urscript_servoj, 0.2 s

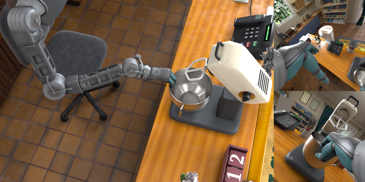R joints 15 25 -30 98 -7 -39 40, 636 -166 161, 49 6 -87, 86 10 49, 0, tips 18 37 123, 19 53 124, 5 50 123, -13 49 121. L joints 138 14 -114 64 -74 98 -80, 602 110 663, 5 -23 -97, -55 -82 17, 96, tips 15 12 123, 21 -106 124, 4 -106 125, -13 -107 122. Torso joints 725. Camera 789 -991 1593, -18 45 -87, 96 27 -6
servoj([0.2570, 0.4360, -0.5264, 1.7041, -0.1286, -0.6756, 0.6974]) # right
rq_move(255) # right
set_thumb([0.018, 0.037, 0.123]) # right
set_index([0.019, 0.053, 0.124]) # right
set_middle([0.005, 0.050, 0.123]) # right
set_ring([-0.013, 0.049, 0.121]) # right
servoj([2.4002, 0.2460, -1.9941, 1.1174, -1.2899, 1.7112, -1.4007]) # left
rq_move(0) # left
set_thumb([0.015, 0.012, 0.123]) # left
set_index([0.021, -0.106, 0.124]) # left
set_middle([0.004, -0.106, 0.125]) # left
set_ring([-0.013, -0.107, 0.122]) # left
set_torso([0.725])

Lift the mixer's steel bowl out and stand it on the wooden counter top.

servoj([0.2525, 0.4335, -0.5227, 1.7086, -0.1430, -0.6680, 0.7007]) # right
set_thumb([0.018, 0.068, 0.107]) # right
set_index([0.020, 0.035, 0.115]) # right
set_middle([0.005, 0.044, 0.120]) # right
set_ring([-0.012, 0.045, 0.119]) # right
